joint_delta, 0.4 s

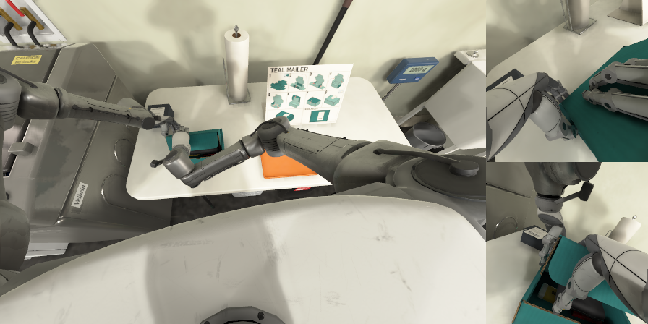R joints 53 4 -95 82 -6 -86 121, 571 175 865, 36 15 -92, 93 -16 34, 104, tips 9 -8 134, 25 112 135, 7 114 135, -11 115 131. L joints 81 44 -123 84 100 -14 34, 653 213 824, -37 -12 -92, -87 39 30, 59, tips 13 -14 134, 25 -91 135, 6 -87 135, -11 -89 131. Torso joints 827. Base. Head -13 64. Camera 116 -12 1504, 43 -10 -90, -23 -97 0

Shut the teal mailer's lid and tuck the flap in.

R504517520505544547476487t501507502i500498501m499495501r499494502 L496500497502497505501485t500499500i500513499m500502500r500500500 B500500500
